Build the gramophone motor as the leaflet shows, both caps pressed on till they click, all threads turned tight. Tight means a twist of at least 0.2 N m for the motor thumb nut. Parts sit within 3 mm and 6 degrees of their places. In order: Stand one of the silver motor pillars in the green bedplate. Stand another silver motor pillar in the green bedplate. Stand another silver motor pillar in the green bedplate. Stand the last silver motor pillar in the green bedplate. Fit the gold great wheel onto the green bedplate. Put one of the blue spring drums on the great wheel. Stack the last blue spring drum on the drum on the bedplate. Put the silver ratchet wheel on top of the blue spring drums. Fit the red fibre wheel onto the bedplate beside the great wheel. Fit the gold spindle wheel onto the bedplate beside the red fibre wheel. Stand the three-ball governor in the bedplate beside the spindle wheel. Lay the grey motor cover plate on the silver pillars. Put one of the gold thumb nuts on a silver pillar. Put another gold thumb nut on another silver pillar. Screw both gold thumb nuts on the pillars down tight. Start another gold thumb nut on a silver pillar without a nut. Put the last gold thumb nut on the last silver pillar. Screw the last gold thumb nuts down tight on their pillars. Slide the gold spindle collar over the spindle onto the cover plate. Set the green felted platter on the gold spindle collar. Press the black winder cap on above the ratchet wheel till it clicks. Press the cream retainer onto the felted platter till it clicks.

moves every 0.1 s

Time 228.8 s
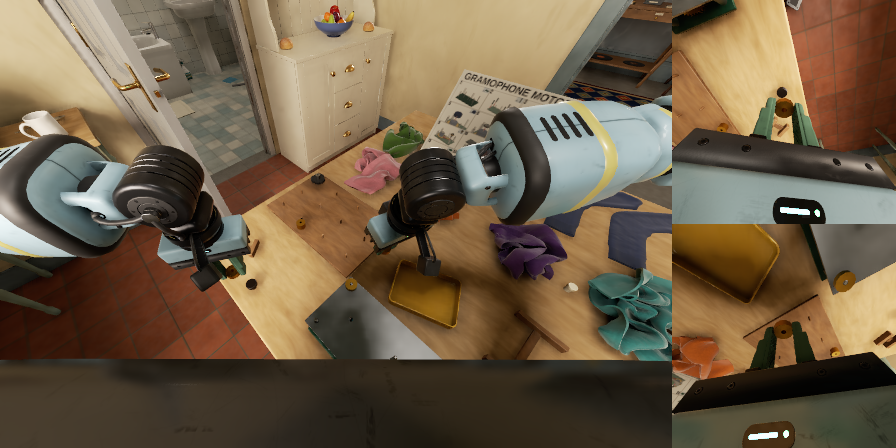C551 R527602317492598519409500459023e603524293 L453599300500600500403500475024e378546283 E500552

R451497485500486501500e461495517
R457497487500488501500
R475498493500493500500
R492500498
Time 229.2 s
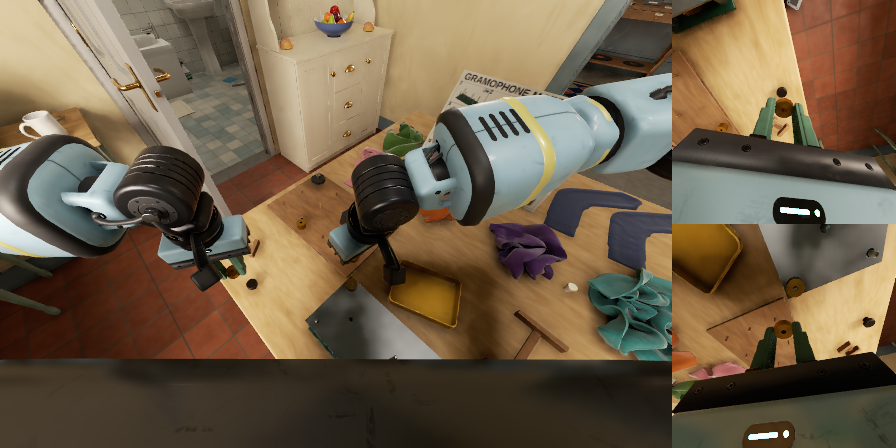C551 R509601311489598517417500444023e589523299 L453599300500600500403500475024e378546283 E500552

R500500500
hold
B500500499
B497501492
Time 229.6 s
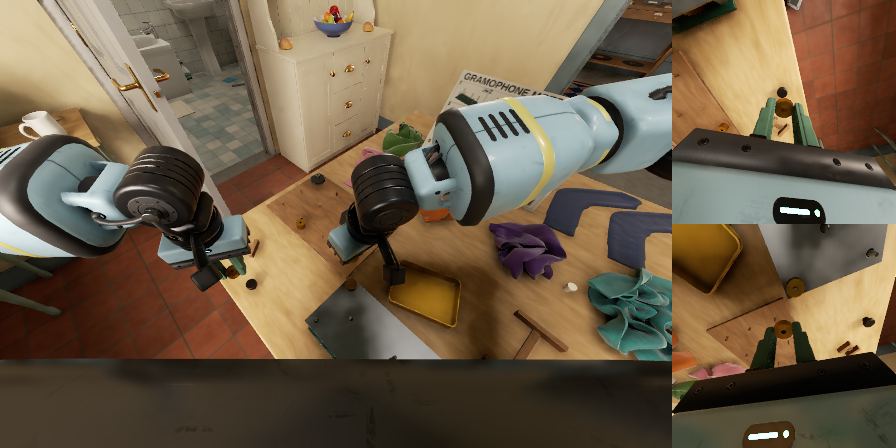C551 R509601311488598517417500444023e588523299 L453599300500600500403500475024e378546282 E500552

B491502480
B484503465
B479504452
B475505442
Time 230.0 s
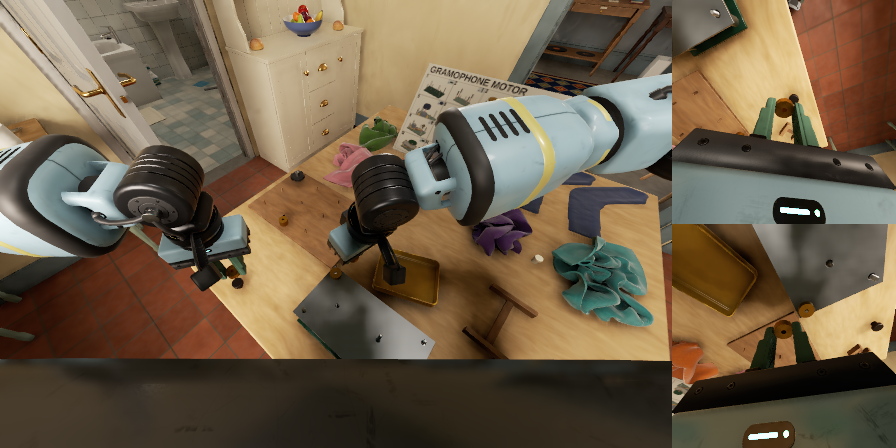C551 R509601311488598517417500444023e587523302 L453599300500600500403500476024e376546281 E500552

B471506434
B469507429
B469507428
B470506430
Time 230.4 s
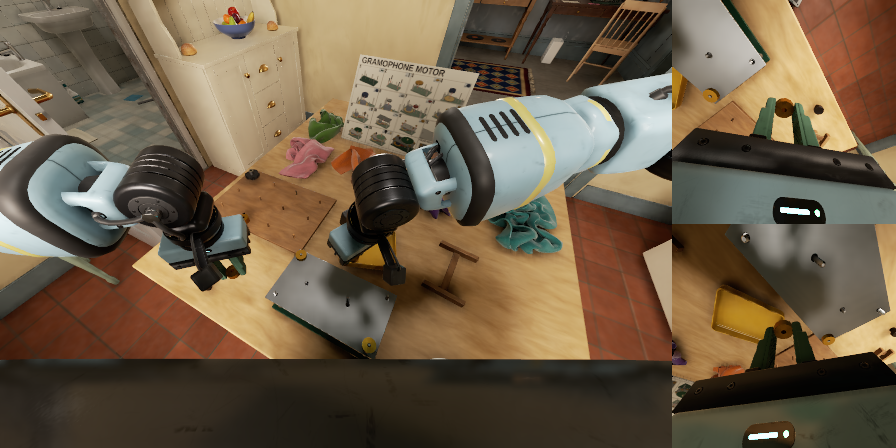C551 R509601312488598518417500444023e586523303 L453599300500600500403500475024e376546281 E500552

B472506435
B475505443
B480504453
B486503466
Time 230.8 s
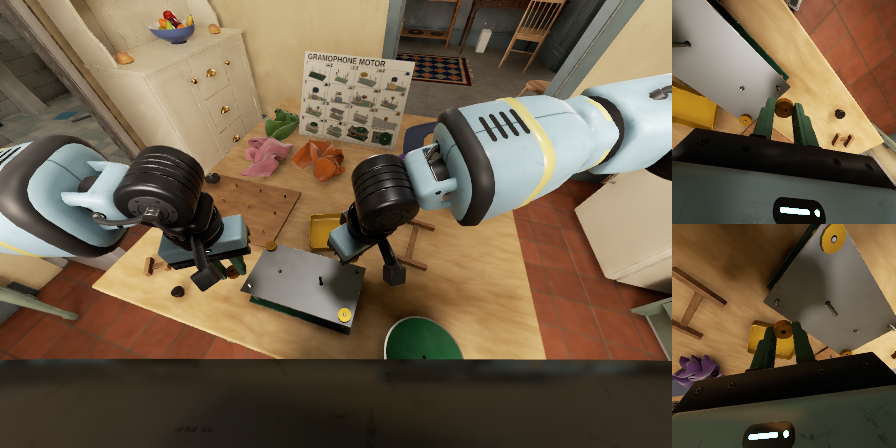C551 R509601312488598518417500444023e588523302 L453599300500600500403500475024e377546282 E500552

B492502481
hold
hold
hold
